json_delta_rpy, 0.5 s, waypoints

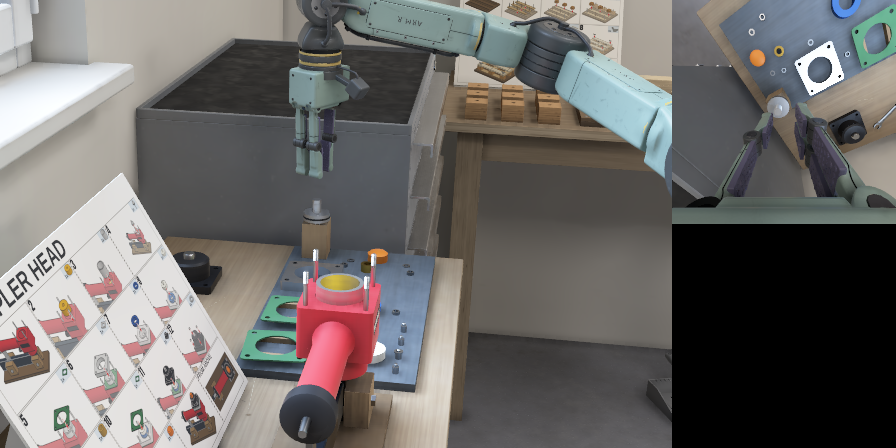R 710 -335 159, 0 1 -100, 70 71 0, 28. Base. Camera 869 1217 628, -11 -93 -34, -99 11 3

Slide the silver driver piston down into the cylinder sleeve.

{"arm": {"position": {"x": 0.1, "y": -13.6, "z": -25.6}, "rotation": {"roll": -0.4, "pitch": -0.2, "yaw": 0.1}}, "base": {"forward": 0.0, "left": -0.2, "turn_left": 0.0}}
